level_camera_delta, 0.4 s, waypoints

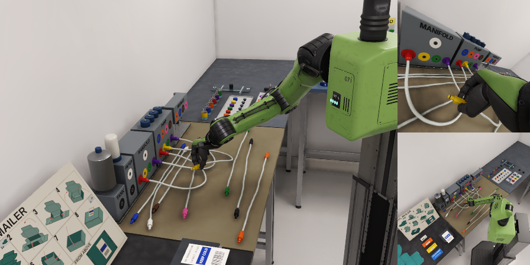R -43 788 1370, -12 99 8, -48 -12 87, 8, tips 14 34 124, 25 58 125, 7 57 125, -10 43 56. Base. Camera 1720, -3 43 90, 100 6 0

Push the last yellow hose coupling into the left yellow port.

R449474513495545507492t503521492i498489496m499491496r500500500 B500500500
